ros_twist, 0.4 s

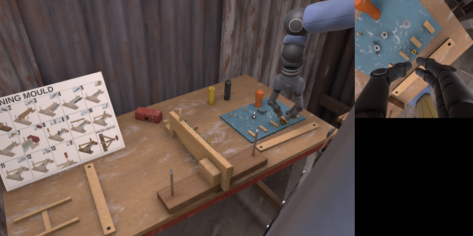R 613 -634 905, -2 -8 -100, -83 -55 6, 9, tips 0 -16 177, 15 15 178, -15 15 178. Base. Camera 58 247 1593, 67 -45 -59, -58 -82 -3

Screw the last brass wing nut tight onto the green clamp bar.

twist: {linear: {x: -0.010, y: -0.021, z: -0.032}, angular: {x: -0.06, y: 0.01, z: 0.12}}
gripper: {position: 0.009}
thumb: {thumb_x: 0.000, thumb_y: 0.000, thumb_z: 0.000}
index: {index_x: 0.000, index_y: 0.000, index_z: 0.000}
middle: {middle_x: 0.000, middle_y: 0.000, middle_z: 0.000}
cmd_vel: {linear: {x: 0.000, y: 0.000}, angular: {z: 0.000}}
